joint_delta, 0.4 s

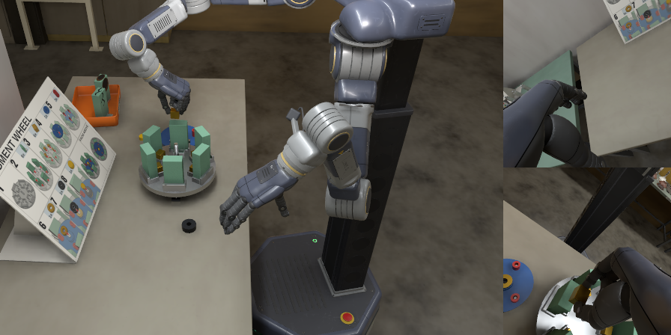R joints 16 80 -91 63 108 -106 -119, 446 -92 194, 5 -10 -99, -99 15 -6, 10, tips 15 29 124, 16 62 126, 7 45 63, -10 43 56, -22 42 51. L joints 75 32 -21 120 46 -115 -22, 341 420 274, 0 0 -100, -100 0 0, 96, tips 15 12 123, 21 -106 124, 4 -106 125, -13 -107 122, -28 -104 102. Torso joints 662. Base. Camera 527 1099 987, -19 -74 -64, -98 22 4

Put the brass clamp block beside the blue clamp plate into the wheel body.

R445502476467500506450490t502517495i502483494m500500500r500499500l501499500 L500501501500501499501500 B500500500
